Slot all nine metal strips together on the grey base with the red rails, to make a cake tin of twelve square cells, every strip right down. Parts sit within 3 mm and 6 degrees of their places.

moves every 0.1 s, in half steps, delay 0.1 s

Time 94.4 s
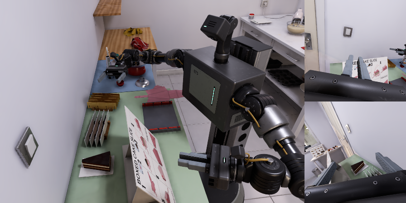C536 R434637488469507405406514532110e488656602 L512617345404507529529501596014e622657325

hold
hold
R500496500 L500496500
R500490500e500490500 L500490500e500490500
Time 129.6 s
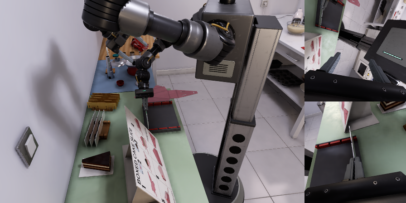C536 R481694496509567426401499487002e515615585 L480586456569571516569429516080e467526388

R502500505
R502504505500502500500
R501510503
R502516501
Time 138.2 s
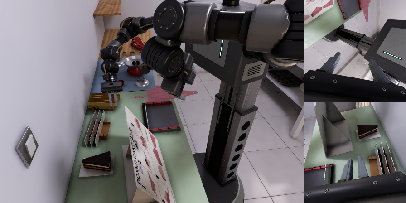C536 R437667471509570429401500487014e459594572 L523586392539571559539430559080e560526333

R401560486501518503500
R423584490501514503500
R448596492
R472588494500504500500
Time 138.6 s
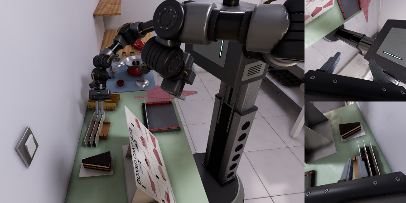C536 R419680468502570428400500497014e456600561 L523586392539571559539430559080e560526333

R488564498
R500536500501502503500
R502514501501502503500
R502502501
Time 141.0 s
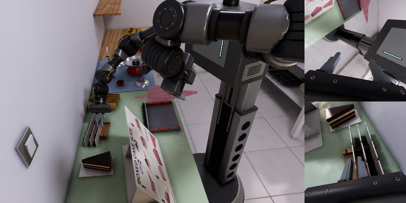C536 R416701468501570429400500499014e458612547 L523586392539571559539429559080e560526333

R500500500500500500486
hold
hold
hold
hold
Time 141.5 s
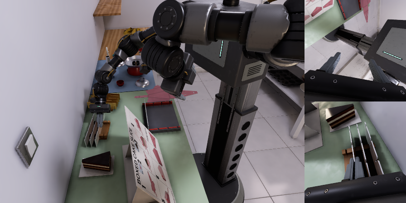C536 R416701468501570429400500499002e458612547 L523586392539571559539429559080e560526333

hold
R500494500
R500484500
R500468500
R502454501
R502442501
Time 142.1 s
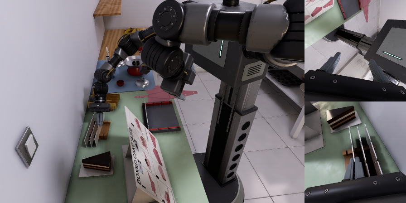C536 R416697468501570429400500499002e457609550 L522586392539571559539429559080e560526333

R500438500
R515444512
R542452530500498500500
R571466551500496500500
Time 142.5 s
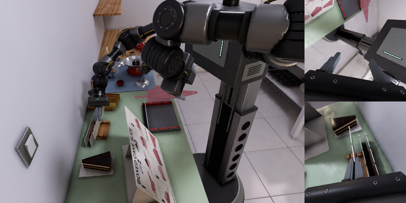C536 R417687469501570429400500499002e456605556 L523586392539571559539429559080e560526333

R588482563e532476590
R597494567498496499500
R601498563498494499500
R603500556
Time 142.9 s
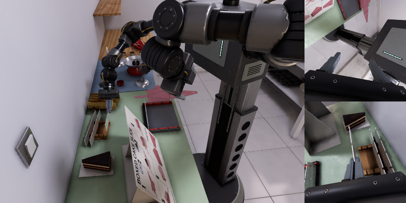C536 R432683480501571429400500497002e462600573 L523586392539571559539429559080e560526333

R605500552500494500500
R609500545
R609500539498496499500
R615500530499496497500
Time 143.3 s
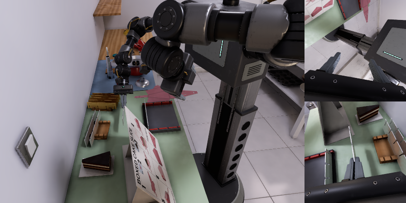C536 R452683490504571429400499494002e470597586 L522586392539571559539429559080e560526333

R615500522501494498500
R616500514500494500500
R616502507
R609518505498496499500e520520509
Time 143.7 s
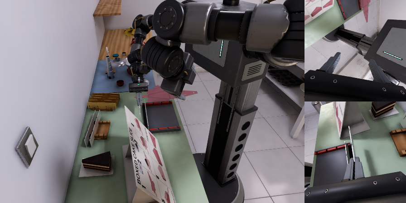C536 R475683495506571429400500491002e477596594 L523586392539571559539429559080e560526333

R596542504
R567556503
R537556503500498500500
R514540503
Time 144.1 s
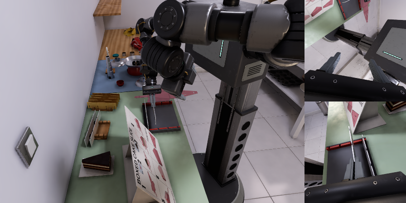C536 R493689495508570429401500489002e481602594 L523586392539571559539429559080e560526333

R504520501
hold
hold
hold
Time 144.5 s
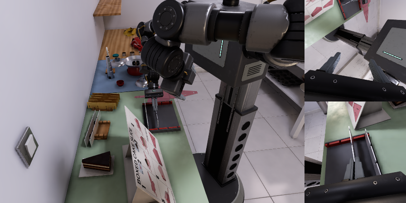C536 R495695496508570429401500488002e482606593 L523586392539571559539429559080e560526333

hold
hold
R498498499
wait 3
R501506503
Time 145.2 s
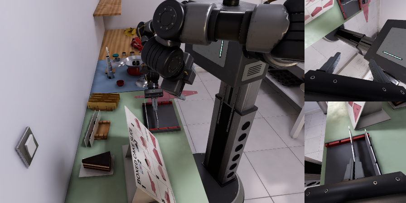C536 R495694495508570429401500488002e482605593 L523586392539571559539429559080e560526333

R501512503
R502518501
R500518500
R500520500
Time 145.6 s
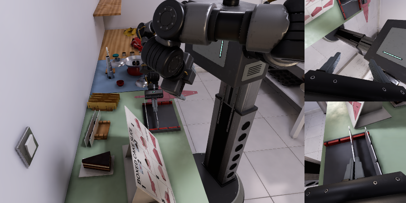C536 R495697496508570429401500488002e482607593 L523586392539571559539429559080e560526333

R499522502
R500520500
R500516500
hold
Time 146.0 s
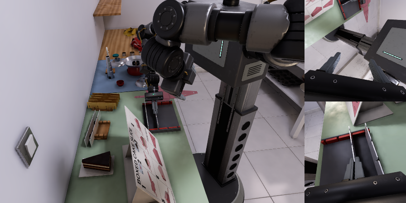C536 R495701496508570429401500488002e483609591 L523586392539571559539429559080e560526333

hold
hold
R500502500500500500511
hold
hold
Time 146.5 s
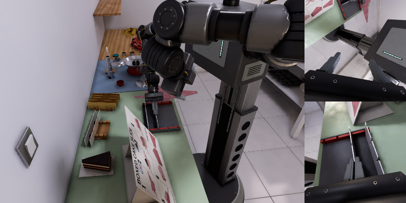C536 R495702496508570429401500489013e483610591 L523586392539571559539429559080e560527333

hold
R500494500
R500482500
R499466502
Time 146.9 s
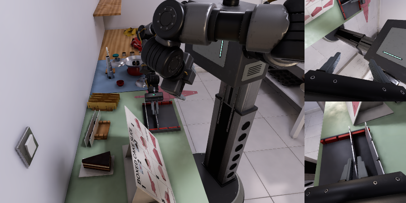C536 R495700496508570429401500488013e483609591 L523586392539571559539429559080e560526333

R500450500
R492436499
R473424499
R444432497500502500500
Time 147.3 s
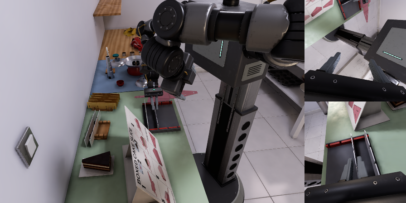C536 R494691496508570429401500489013e482604594 L523586392539571559539429559080e560526333

R415454495
R396478493500504500500
R386492491500504500500e469484478
R385498489500504500500
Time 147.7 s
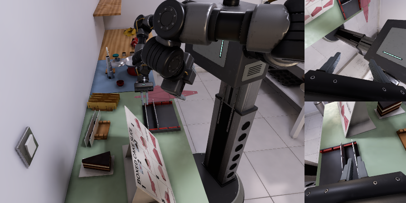C536 R478683495506570429400499491013e479597595 L523586392539571559539429559080e560526333

R386500485500504500500
R388500479500504500500
R390500476502504501500
R391498467502504501500
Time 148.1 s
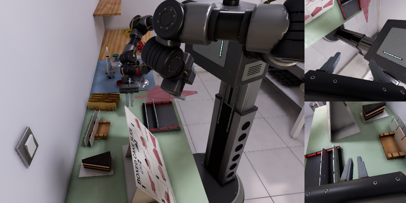C536 R455683492505570429400500493013e473596589 L523586392539571559539429559080e560526333

R393500462500504500500
R395500454500504500500
R399500449500504500500
R402498442502504501500
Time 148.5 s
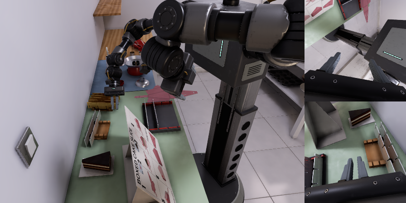C536 R432683483503570429400500496013e463600575 L523586392539571559539430559080e560526333

R403500440502504501500
R409508440502504501500
R418524445500504500500
R437536456499504502500
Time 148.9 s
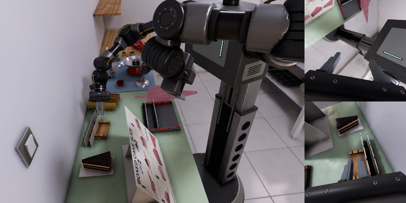C536 R416684473502570429400501498013e457602561 L523586392539571559539430559080e560526333

R462544476
R484536492501502503500
R496520499
hold
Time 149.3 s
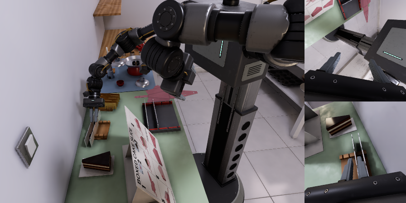C536 R409691468501570429400500499013e454606547 L522586392539571559539429559080e560526333

hold
hold
R500514500
R502528501
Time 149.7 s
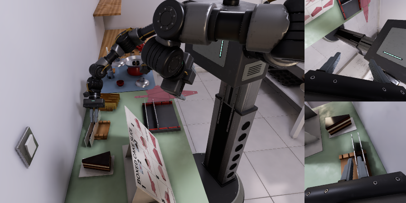C536 R409691468500570429400500499013e455607547 L523586392539571559539429559080e560526333

R502540501501500498500
R500540500
R500532500
R500522500
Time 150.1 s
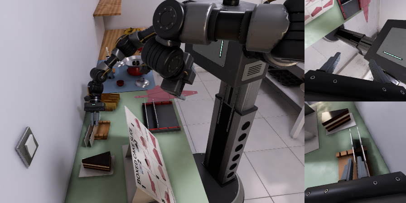C536 R409698468501571429400500499013e455610542 L523586392539571559539429559080e560526333

hold
R500504500
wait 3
R500500500500500500487
hold
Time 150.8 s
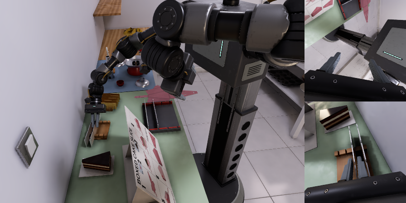C536 R409701468501571429400500499013e456612540 L523586392539571559539429559080e560526333

hold
hold
hold
hold
R500494500
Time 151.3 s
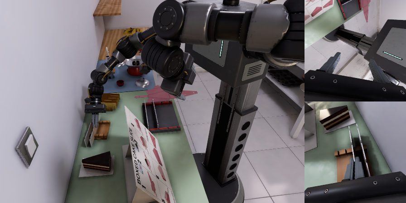C536 R409701468501571429400500499002e456612540 L523586392539571559539429559080e560526333

R502484501
R500468500
R499452502
R500442500
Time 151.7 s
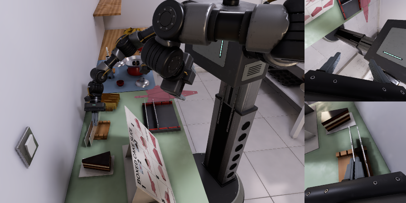C536 R409697468501571429400500499002e456610542 L522586392539571559539429559080e560526333

R500438500
R518444509
R544452524500498500500
R574468543
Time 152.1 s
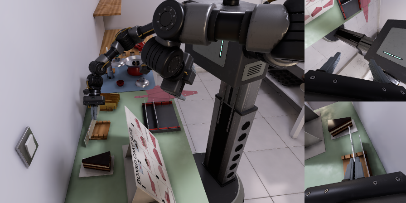C536 R412685470501571430400500499002e455603554 L522586392539571559539429559080e560526333

R591482554500496500500
R601494557498496499500
R602498553498496499500
R603500551498496499500
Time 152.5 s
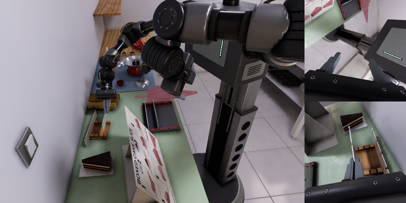C536 R428683479501571430400500498002e460601569 L523586392539571559539429559080e560526333

R604500548500496500500e537480568
R605500546500496500500
R608500543500496500500
R607500538498496499500
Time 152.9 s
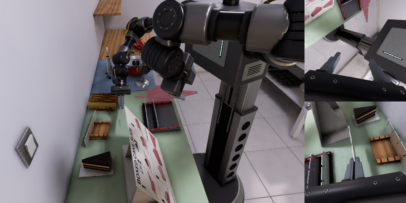C536 R449683488503571430400499495002e468598583 L523586392539571559539429559080e560526333

R611500533499496497500
R611498527501496498500
R612498521500496500500
R613498517500496500500
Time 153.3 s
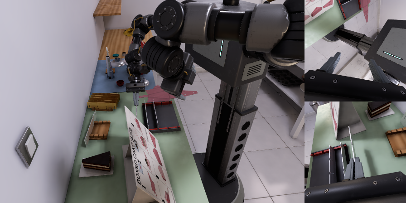C536 R470682494505571430400500493002e475596592 L523586392539571559539429559080e560526333

R615500511498496499500
R614502509498496499500
R612504506500496500500
R606518506500496500500
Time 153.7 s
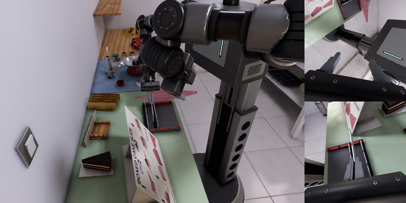C536 R492683497507571429400500490002e481597597 L523586392539571559539429559080e560526333

R590540504e520546492
R564556504
R535556502
R513540500
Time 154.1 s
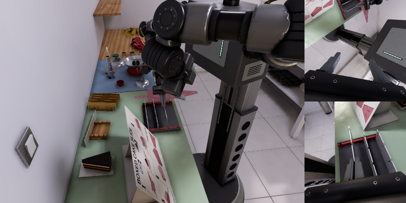C536 R508691497508571430401500489002e486605596 L523586392539571559539429559080e560526333

hold
R502504501
hold
hold
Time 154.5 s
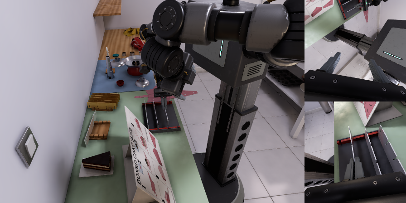C536 R509694497508571430401500489002e487608595 L523586392539571559539429559080e560526333

R497506501
R497512501500498500500
R499518502
R500518500
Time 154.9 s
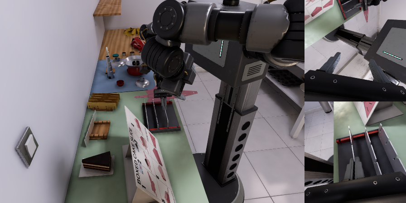C536 R509696498508571430401500488002e487609595 L523586392539571559539429559080e560526333

R500520500
R500520500
R500522500
R499520502
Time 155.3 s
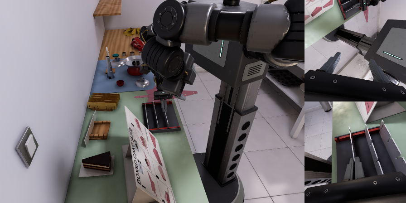C536 R509700497508571430401500488002e487611593 L523586392539571559539429559080e560526333

hold
hold
hold
hold
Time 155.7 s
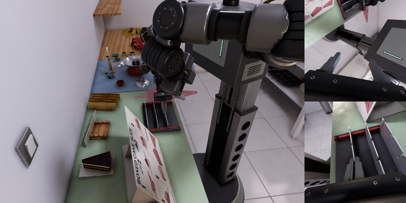C536 R509701497508569428401500488002e487613593 L523586392539571559539430559080e560526333

R499504502504500501511
hold
hold
R500502500
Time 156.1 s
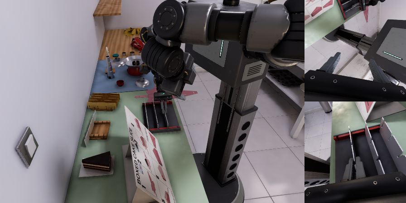C536 R509702498508570429401500488013e487613593 L523586392539571559539429559080e560526333

hold
hold
R500492500
R500482500
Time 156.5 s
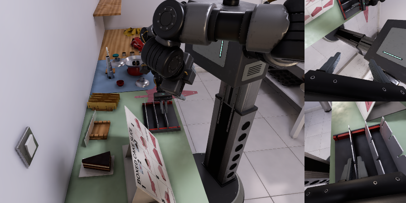C536 R509702497508571430401500488013e487613593 L523586392539571559539429559080e560526333

R500466500
R500450500
R487434500
R469424497
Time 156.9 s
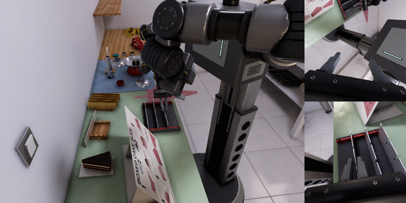C536 R509694498508571430401499488013e487609595 L523586392539571559539429559080e560526333

R437432497500502500500
R406454494
R386478493499504497500
R379494493
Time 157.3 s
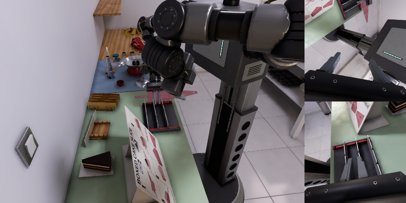C536 R495683497507571430401499489013e483599598 L523586392539571559539429559080e560526333

R380500491500504500500
R379500487e465490473
R379500482500504500500
R380500479500504500500
